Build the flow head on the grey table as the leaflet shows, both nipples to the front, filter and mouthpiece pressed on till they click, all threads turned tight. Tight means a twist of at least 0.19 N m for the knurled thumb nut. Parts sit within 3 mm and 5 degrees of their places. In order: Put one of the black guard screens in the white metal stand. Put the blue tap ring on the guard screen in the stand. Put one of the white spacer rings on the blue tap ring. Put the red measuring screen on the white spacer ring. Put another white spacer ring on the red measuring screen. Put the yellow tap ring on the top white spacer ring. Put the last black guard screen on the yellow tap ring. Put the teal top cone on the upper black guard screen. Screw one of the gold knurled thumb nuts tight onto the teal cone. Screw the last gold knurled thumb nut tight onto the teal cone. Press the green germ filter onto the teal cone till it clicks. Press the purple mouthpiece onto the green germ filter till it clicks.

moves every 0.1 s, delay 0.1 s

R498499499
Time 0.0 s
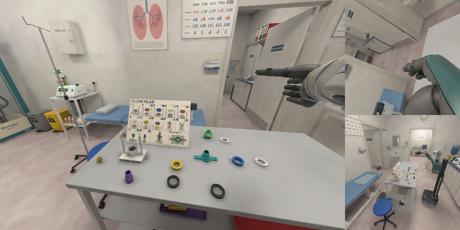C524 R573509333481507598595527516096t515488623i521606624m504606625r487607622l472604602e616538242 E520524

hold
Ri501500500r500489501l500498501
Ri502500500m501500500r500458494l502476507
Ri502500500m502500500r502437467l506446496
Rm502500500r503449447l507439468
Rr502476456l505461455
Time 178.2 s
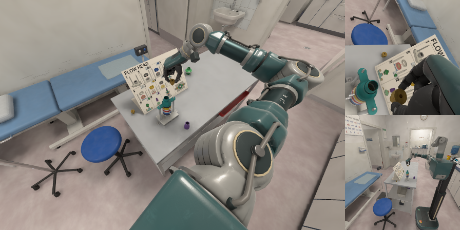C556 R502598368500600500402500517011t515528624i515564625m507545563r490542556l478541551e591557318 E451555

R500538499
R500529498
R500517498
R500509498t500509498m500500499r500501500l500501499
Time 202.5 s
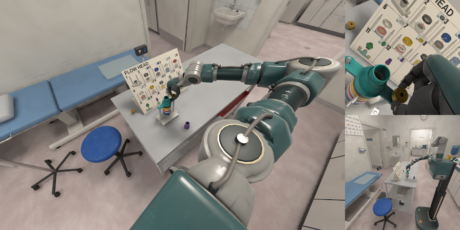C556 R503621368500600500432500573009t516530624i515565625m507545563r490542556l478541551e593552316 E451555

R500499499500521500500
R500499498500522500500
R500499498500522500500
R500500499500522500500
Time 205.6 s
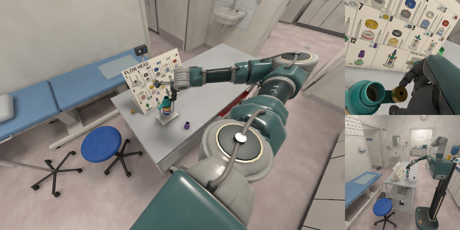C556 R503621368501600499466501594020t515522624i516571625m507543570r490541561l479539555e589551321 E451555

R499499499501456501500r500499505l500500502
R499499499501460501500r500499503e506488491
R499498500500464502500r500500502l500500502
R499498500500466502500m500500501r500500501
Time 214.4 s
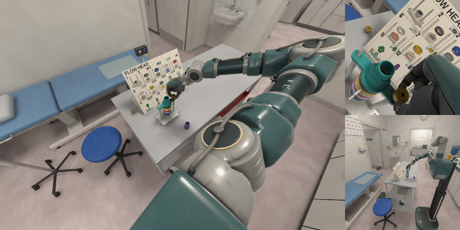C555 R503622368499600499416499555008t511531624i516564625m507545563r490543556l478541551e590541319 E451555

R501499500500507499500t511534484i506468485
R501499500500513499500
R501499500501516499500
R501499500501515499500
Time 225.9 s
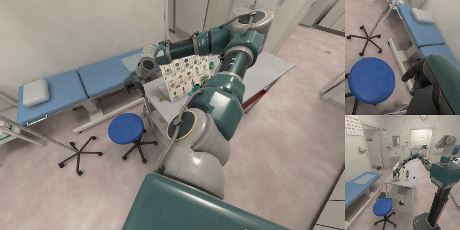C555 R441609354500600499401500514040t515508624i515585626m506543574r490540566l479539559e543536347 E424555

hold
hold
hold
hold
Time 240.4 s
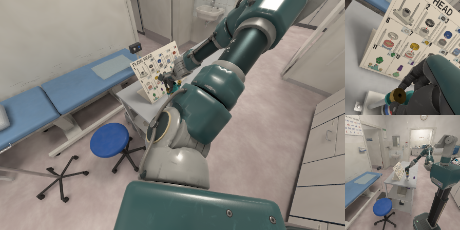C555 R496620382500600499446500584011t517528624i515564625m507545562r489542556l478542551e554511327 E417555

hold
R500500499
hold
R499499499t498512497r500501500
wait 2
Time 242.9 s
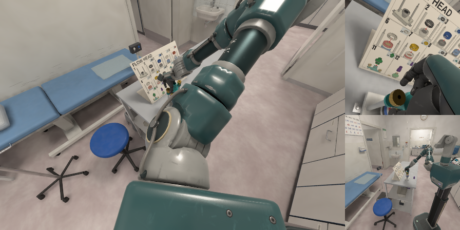C555 R495620383500600500446500584026t515518624i515575625m506544574r490540566l478539559e554512328 E417555

R488500501
R485499502
R485499504t502503500
R487500507
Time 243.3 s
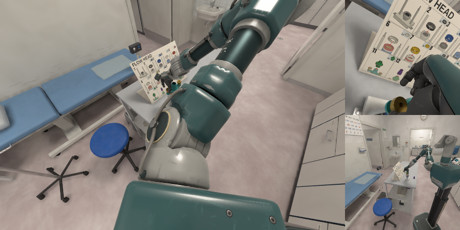C555 R491620384500600500446500584032t513512625i515575625m506544574r490540566l478539559e551513331 E417555

R490500511t502509499
R496500515t500511499
R503500516t498512499
R510500512t495508499
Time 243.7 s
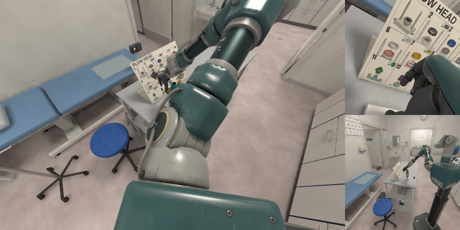C555 R488621389499600500446500584027t521517624i515575625m506544574r490540566l478539559e547512334 E417555

R516499506t493505499
R517499498t493500500
R515499492t494495501
R510500487t495492501
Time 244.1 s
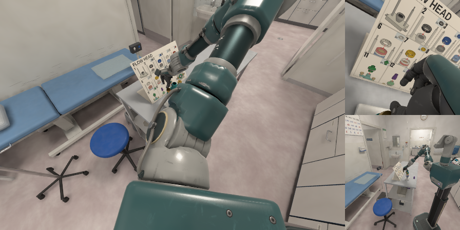C555 R493620391500600500447500584015t515529623i515575625m506544574r490540566l478539559e549511331 E417555

R505500485t498489502
R500500485t501488502
R495500486t503489501
R490500490t505493501
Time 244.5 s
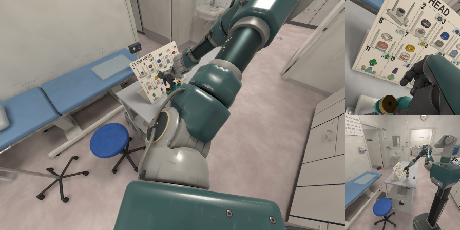C555 R495620386500600500446500584025t509519624i515575625m506544574r490540566l478539559e552512329 E417555

R488500493t506497500
R487501498t505500500
R488501502t504503500
R489500507t503504500
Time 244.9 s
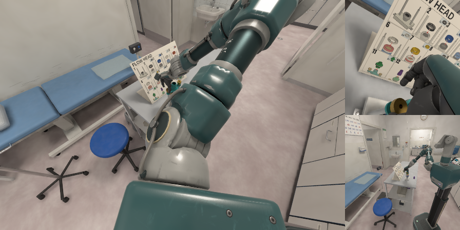C555 R491621384499600500446500584032t515512625i515575625m506544574r490540566l478539559e551513331 E417555

R492499511t501506500
R498500513t499508500
R503500514t497509499
R510500511t495508499
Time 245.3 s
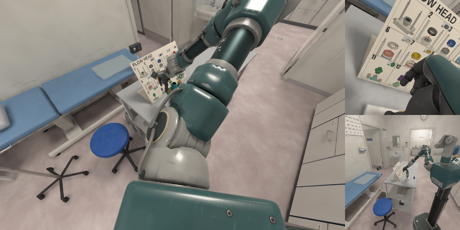C555 R488621389499600500446500584029t521515625i515575625m506544574r490540566l478539559e548513334 E417555

R516499507t492507499
R518499500t490503500
R517500493t490497500
R512501487t492493501
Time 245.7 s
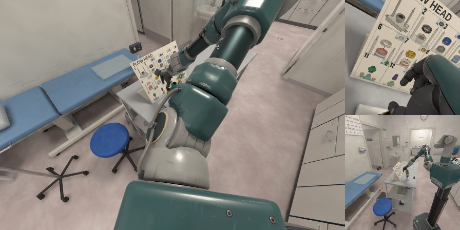C555 R493620391499600500447500585016t516528623i515575625m506544574r490540566l478539559e549512331 E417555

R506501484t496489501
R499500485t500490501
R494499487t502492501
R491499491t504495501
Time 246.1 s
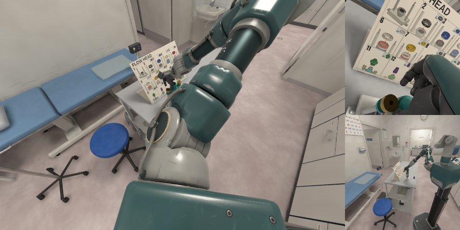C555 R495621386499600500446500584026t509518624i515575625m506544574r490540566l478539559e553513329 E417555

R489500494t505498500
R488501499t505501500
R487500502t505503500
R489500507t504506500
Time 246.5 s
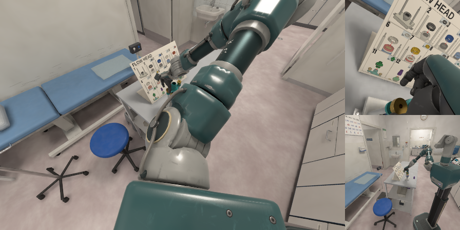C555 R491621384499600500446500584033t514511624i515575625m506544574r490540566l478539559e552514331 E417555

R491500511t503509500
R497500514t501510500
R503500515t498511499
R509500512t495509499
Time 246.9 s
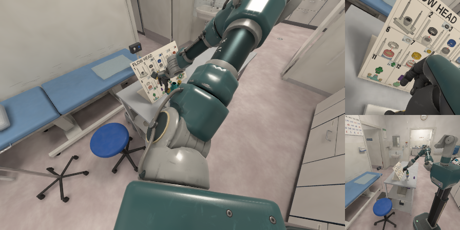C555 R488621389499600500446500584029t521515625i515575625m506544574r490540566l478539559e548513334 E417555

R516499507t492507499
R518499499t491502500
R516500493t492496500
R511501487t494492501
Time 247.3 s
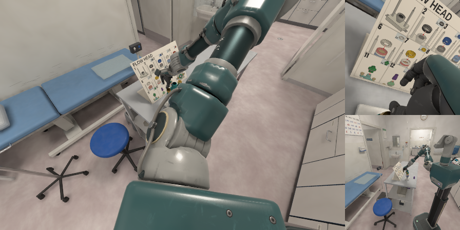C555 R493620391499600500446500584015t515529623i515575625m506544574r490540566l478539559e550512331 E417555

R506500485t497489501
R500500485t500487502
R495500486t503489501
R491500490t505493501
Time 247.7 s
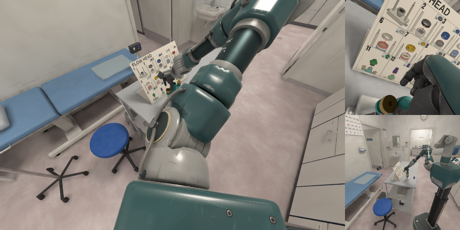C555 R495621386500600500446500584025t509519624i515575625m506544574r490540566l478539559e553513329 E417555

R489500493t506497500
R488500498t505500500
R487500502t505502500
R489500507t503504500
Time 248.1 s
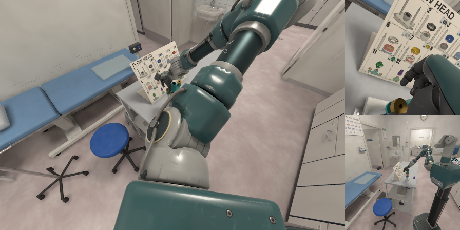C555 R491621384499600500446500584033t515511624i515575625m506544574r490540566l478539559e552514330 E417555

R492500511t501506500
R498500513t499508500
R504500514t497509500
R510500512t494509500
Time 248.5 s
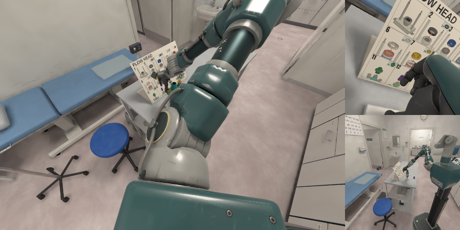C555 R488621389499600500446500584030t522514625i515575625m506544574r490540566l478539559e548513334 E417555

R516500508t492507500
R518500500t490501500
R517500492t490496500
R512501487t492492500
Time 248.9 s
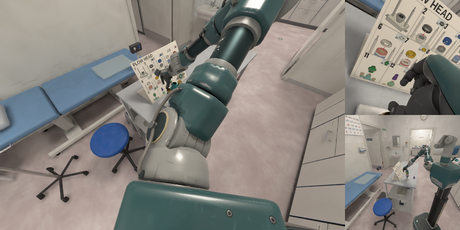C555 R493621391500600500447500585016t516528624i515575625m506544574r490540566l478539559e550512331 E417555

R506500484t496489500
R500500485t500490500
R494499487t503492500
R493500489t504495501
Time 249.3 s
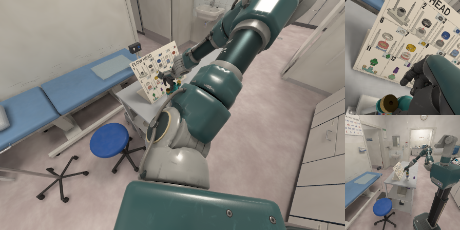C555 R495621386499600500446500584026t509518624i515575625m506544574r490540566l478539559e553514329 E417555

R493500487t505498501
R495500489t504501501
Rt503504500
Rt501504500
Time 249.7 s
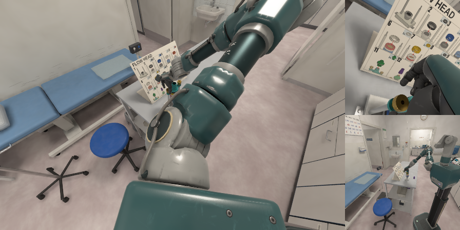C555 R493621382499600500446500584029t514515625i515575625m506544574r490540566l478539559e556515328 E417555

hold
hold
R498500501
R495500505
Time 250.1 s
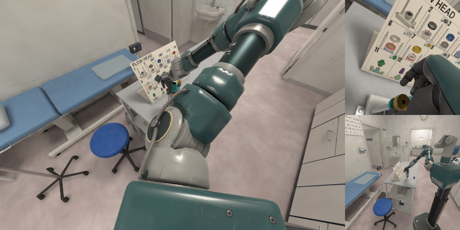C555 R493621382500600500446500584026t515518624i515575625m506544574r490540566l478539559e555515328 E417555

R492500508
R489500508
R489500508
R491500511t500508499
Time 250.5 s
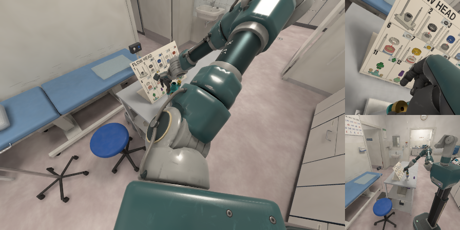C555 R490621385500600500446500584032t515512625i515575625m506544574r490540566l478539559e551515332 E417555

R497500514t499510499
R503500516t497511499
R510499512t495508499
R516499507t492506499
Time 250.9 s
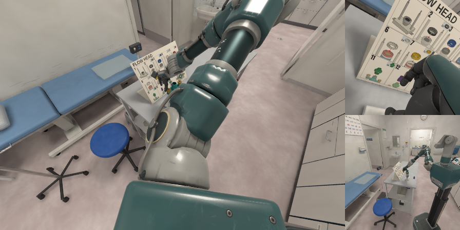C555 R489621390499600500447500585024t521521624i515575625m506544574r490540566l478539559e549514334 E417555

R517499498t493500500
R516500492t493495501
R510500487t495492501
R505500485t498489501
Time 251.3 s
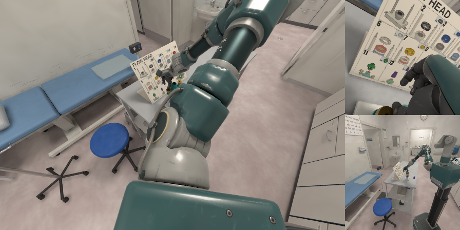C555 R494621390500600500446500584016t511528623i515575625m506544574r490540566l478539559e551513330 E417555

R499500486t501490501
R495500487t504492501
R491500491t505495501
R489500494t506498501
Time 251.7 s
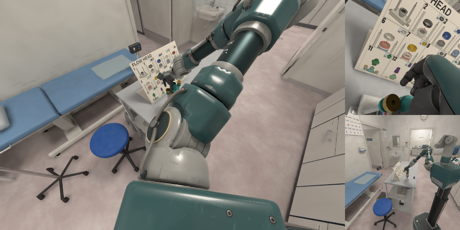C555 R494621385499600500446500584029t511515624i515575625m506544574r490540566l478539559e554514329 E417555

R487500498t505501500
R487500502t504503500
R489500507t503505500
R492500511t501507500
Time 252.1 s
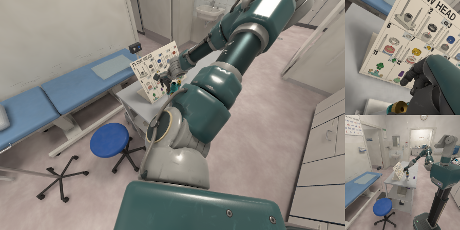C555 R490621385499600500446500584033t517511625i515575625m506544574r490540566l478539559e552515331 E417555

R497500513t499508500
R503500514t497510499
R510500511t495508499
R516499507t492507499
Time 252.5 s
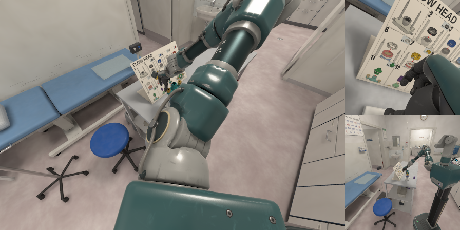C555 R489621390499600500446500584026t522519625i515575625m506544574r490540566l478539559e549514334 E417555

R517499500t491502499
R516500493t491497500
R511501487t493492501
R506501484t496489501
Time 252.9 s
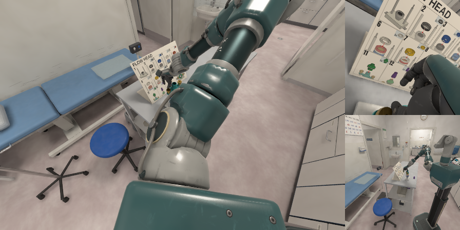C555 R494621390500600500447500585015t512529622i515575625m506544574r490540566l478539559e552513330 E417555

R500500485t500487502
R495499487t503491501
R493500488t505494501
R493500486t506497500
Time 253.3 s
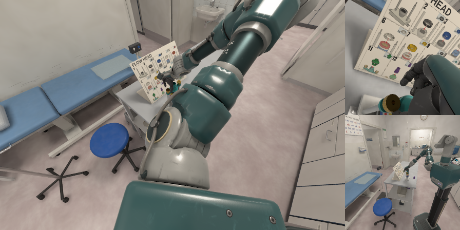C555 R494621385499600500446500584029t510515624i515575625m506544574r490540566l478539559e555515328 E417555

R495500489t505500500
Rt503503500
Rt501504500
hold
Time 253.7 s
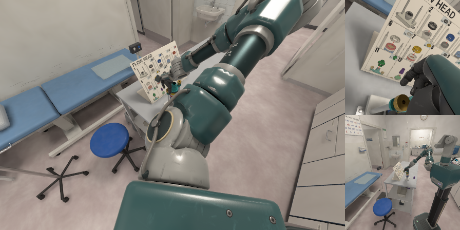C555 R493621382499600500446500584029t515515624i515575625m506544574r490540566l478539559e556516328 E417555

hold
R498500501
R495500505
R492500508
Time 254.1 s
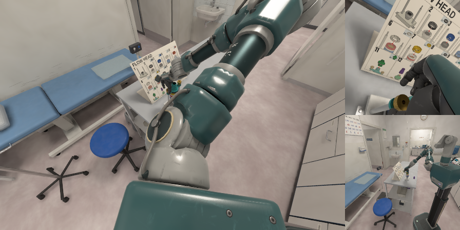C555 R492621382499600500446500584027t516517624i515575625m506544574r490540566l478539559e555516329 E417555

R489500507
R489500508t500504500
R491500511t500508500
R497499514t498509499
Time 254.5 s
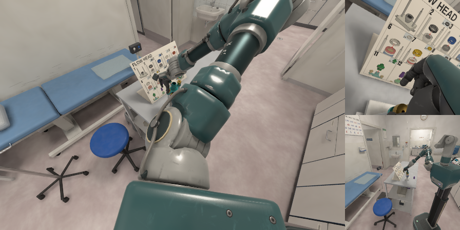C555 R489621386500600500446500584033t518512625i515575625m506544574r490540566l478539559e551516333 E417555

R503500515t496511499
R510500512t494507499
R516499508t491506499
R517499499t491500500
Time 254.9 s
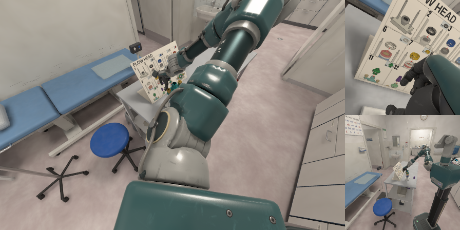C555 R490621391499600500447500585020t519524624i515575625m506544574r490540566l478539559e549514333 E417555

R516500492t493496500
R509500487t497493501
R504500486t500492501
R498499487t502493501
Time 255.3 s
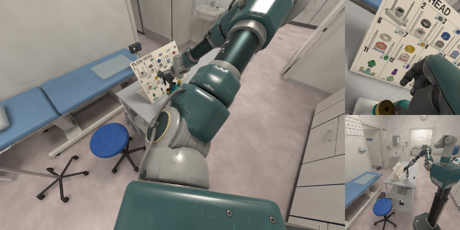C555 R495621388500600500446500584021t510523623i515575625m506544574r490540566l478539559e553514329 E417555

R495500488t503494501
R493500488t505496501
R492500486t506499500
R494499489t505501500
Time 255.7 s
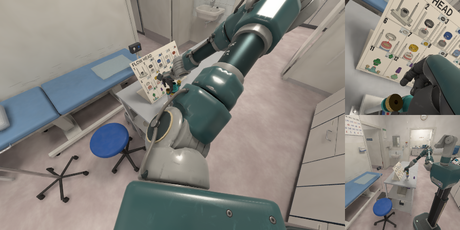C555 R494621384499600500446500584029t512515625i515575625m506544574r490540566l478539559e556516328 E417555

Rt502502500
Rt501502500
Rt500502500
hold
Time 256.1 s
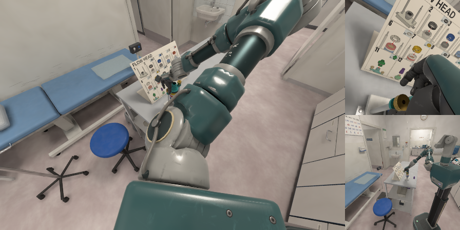C555 R493621382499600500446500584027t516517624i515575625m506544574r490540566l478539559e557516328 E417555

R498500501
R495500505
R492500507
R489500507
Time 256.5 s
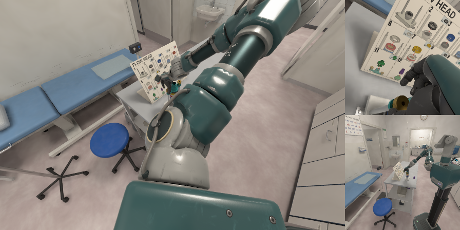C555 R492621383500600500446500584028t516516625i515575625m506544574r490540566l478539559e555516330 E417555

R489500508
R491500512t499507499
R497500515t498508499
R503500516t496510499
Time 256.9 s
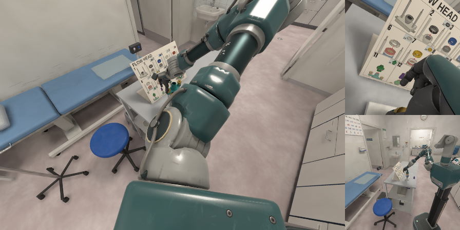C555 R488621387499600500446500584031t519513625i515575625m506544574r490540566l478539559e551516333 E417555

R508496513t494508499
R511490509t491506499
R510486502501488500500t492501500
R506485495501470500500t499497500
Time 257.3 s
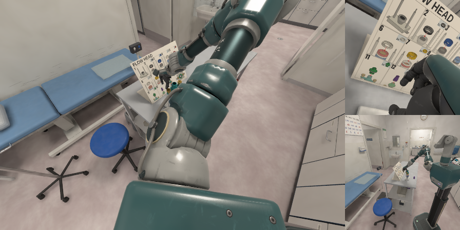C555 R491619392500600500446500584021t514523623i515575625m506544574r490540566l478539559e546510332 E417555

R505488488501456500500t502496501e458472505
R506493480500450500500t503496501e471488507
R509499477499450500500e485503510
R510505478499452500500
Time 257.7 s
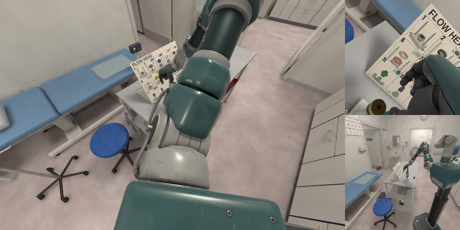C555 R494615387500600501407500537025t515519624i515575625m506544574r490540566l478539559e535502334 E417555

R507511483499459500500
R503516490499471500500
R500515496500484500500
R499509498500493500500
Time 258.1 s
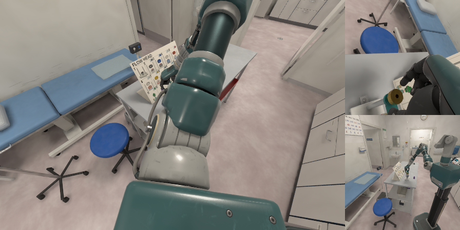C555 R496620381500600500401500487026t515519625i515575625m506544574r490540566l478539559e532508339 E417555

R500503498
R500501498
hold
hold
